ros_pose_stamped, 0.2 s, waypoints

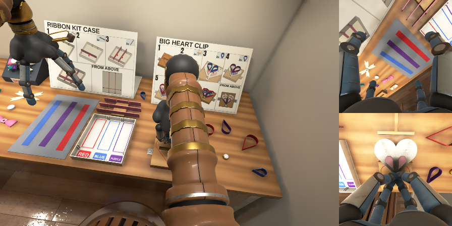R 398 -133 70, 0 0 -100, -63 -77 0, 0, tips 0 -8 179, 9 1 178, 0 10 179, -9 1 178. L 478 341 160, 0 0 -100, 0 -100 0, 195, tips 0 110 179, 110 0 179, 0 -110 179, -110 0 179. Camera 67 -150 569, 67 7 -74, 19 -98 8
right_pose: {position: {x: 0.3977, y: -0.1331, z: 0.0698}, orientation: {x: -0.942, y: 0.337, z: -0.001, w: 0.002}}
right_gripper: {position: 0.0000}
right_thumb: {thumb_x: 0.0000, thumb_y: -0.0076, thumb_z: 0.1788}
right_index: {index_x: 0.0090, index_y: 0.0008, index_z: 0.1785}
right_middle: {middle_x: -0.0003, middle_y: 0.0102, middle_z: 0.1791}
right_ring: {ring_x: -0.0091, ring_y: 0.0007, ring_z: 0.1780}
left_pose: {position: {x: 0.4780, y: 0.3409, z: 0.1596}, orientation: {x: 1.000, y: 0.000, z: -0.001, w: 0.000}}
left_gripper: {position: 0.1954}
left_thumb: {thumb_x: 0.0000, thumb_y: 0.1098, thumb_z: 0.1788}
left_index: {index_x: 0.1098, index_y: 0.0000, index_z: 0.1788}
left_middle: {middle_x: 0.0000, middle_y: -0.1098, middle_z: 0.1788}
left_ring: {ring_x: -0.1098, ring_y: 0.0000, ring_z: 0.1788}

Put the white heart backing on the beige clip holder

right_pose: {position: {x: 0.3281, y: -0.1415, z: 0.0648}, orientation: {x: -0.942, y: 0.336, z: -0.001, w: 0.001}}
right_thumb: {thumb_x: 0.0000, thumb_y: 0.0064, thumb_z: 0.1698}
right_index: {index_x: -0.0090, index_y: 0.0008, index_z: 0.1665}
right_middle: {middle_x: -0.0013, middle_y: -0.0118, middle_z: 0.1652}
right_ring: {ring_x: 0.0099, ring_y: 0.0007, ring_z: 0.1660}
left_pose: {position: {x: 0.4789, y: 0.3411, z: 0.1591}, orientation: {x: 1.000, y: 0.000, z: 0.000, w: 0.000}}
